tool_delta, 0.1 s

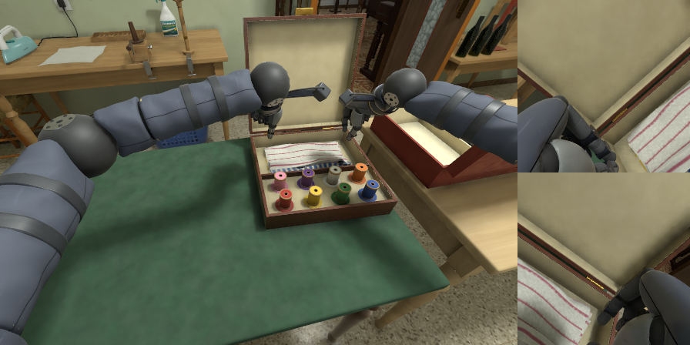R 252 397 558, -1 100 8, -12 -8 99, 10, tips 15 29 124, 15 64 125, 6 44 74, -10 40 66, -21 39 60. L 31 370 522, 0 100 9, 1 9 -100, 0, tips 14 -39 125, 17 -50 125, 6 -44 74, -10 -40 66, -22 -39 59. Base. Head 2 45. Camera 1319, 0 71 71, 100 0 0

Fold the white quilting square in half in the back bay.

R500501494500500500501t500500500i500500500m500500500r500500500l500500500 L500500497t500496499i500499500m500500500r500500500l500500500 B500500500
